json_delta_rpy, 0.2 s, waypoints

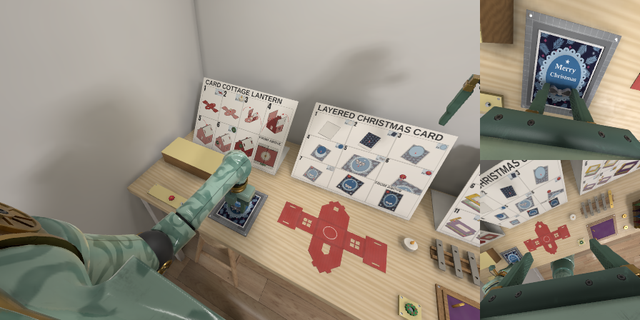R 604 -215 418, 0 0 -100, -17 -99 0, 110. L 441 236 29, -1 0 -100, 0 -100 0, 40. Base. Head 29 46. Camera 106 39 659, 61 33 -72, 48 -88 0

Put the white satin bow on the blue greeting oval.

{"right": {"position": {"x": 0.0, "y": 0.3, "z": 0.6}}, "left": {"position": {"x": 0.4, "y": 0.0, "z": -7.5}, "rotation": {"roll": -0.4, "pitch": -0.2, "yaw": 0.5}, "grip": 0.29}, "base": {"forward": 0.0, "left": -0.1, "turn_left": 0.1}}
